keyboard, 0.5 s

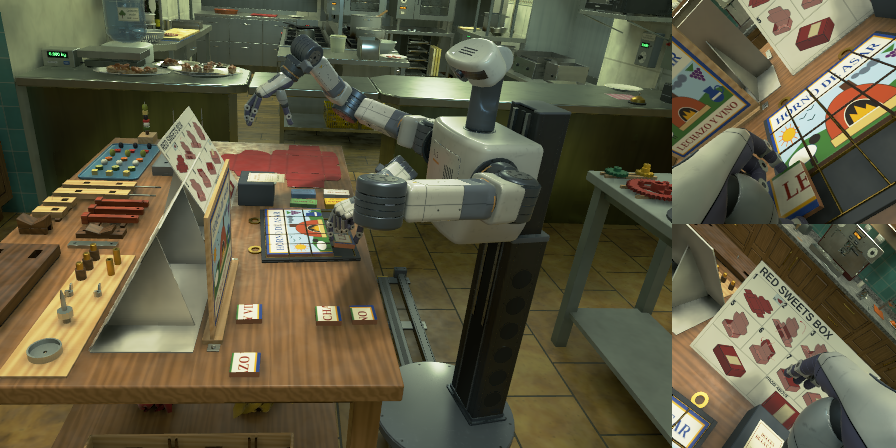R -168 388 1488, 0 100 0, -97 0 -23, 96, tips 15 -12 123, 21 106 124, 4 106 125, -13 107 122, -28 104 102. L 55 615 1220, -11 99 -2, 98 11 14, 33, tips 15 -13 125, 15 -77 125, 7 -45 63, -10 -43 56, -22 -42 51. Base. Camera 667, 3 43 90, 100 -6 0

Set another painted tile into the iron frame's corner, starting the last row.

L> d2 f5 w5 x15
